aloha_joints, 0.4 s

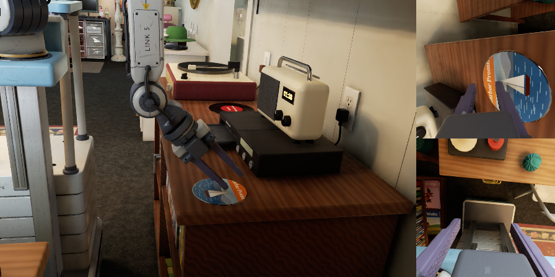R joints -49 3 116 0 60 49, 505 59 312, 0 0 -100, 0 -100 0, 80. L joints 53 56 121 -142 43 88, 493 629 34, 0 71 -71, 0 -71 -71, 31. Torso joints 742. Camera 1166 435 383, -92 19 -35, 18 98 6
[0.924, 0.974, 2.120, -2.470, 0.748, 1.543, 0.38, -0.847, 0.053, 2.031, -0.005, 1.053, 0.850, 1.00, 0.742]

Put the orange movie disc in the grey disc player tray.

[0.932, 0.996, 2.122, -2.492, 0.766, 1.563, 0.38, -0.847, 0.053, 2.032, -0.005, 1.053, 0.850, 1.00, 0.742]
